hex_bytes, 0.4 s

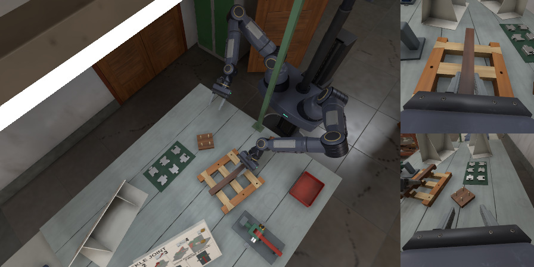R -2 1077 735, -44 58 -69, -84 0 54, 60. L 106 1179 351, -63 63 -46, -59 0 80, 30. Base. Camera 1251, -7 89 45, 100 8 0

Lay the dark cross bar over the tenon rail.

7EA8C876774F80E87B74C7C17FD833800800800FFA800800800
